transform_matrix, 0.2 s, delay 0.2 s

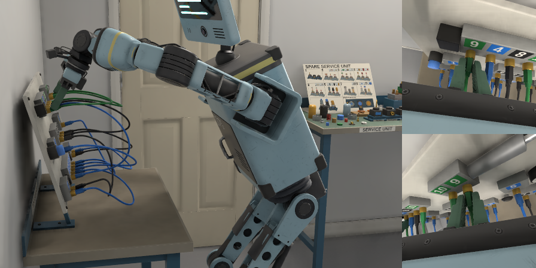R 674 -129 374, 53 33 -78, -12 -88 -45, 13. L 675 151 375, 50 -1 -86, -1 -100 0, 13. Base. Camera 610 1815 674, -22 -95 -23, -97 22 1
right matrix: 0.838 -0.125 0.532 0.674 -0.339 -0.882 0.328 -0.129 0.428 -0.455 -0.781 0.374; gripper: 0.013
left matrix: 0.864 -0.013 0.504 0.675 -0.012 -1.000 -0.005 0.151 0.504 -0.002 -0.864 0.375; gripper: 0.013
base: 0.000 0.000 0.000

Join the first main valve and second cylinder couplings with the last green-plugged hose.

right matrix: 0.840 -0.135 0.525 0.674 -0.344 -0.881 0.323 -0.129 0.419 -0.453 -0.787 0.374; gripper: 0.028
left matrix: 0.862 -0.014 0.506 0.675 -0.010 -1.000 -0.011 0.152 0.506 0.005 -0.862 0.375; gripper: 0.028
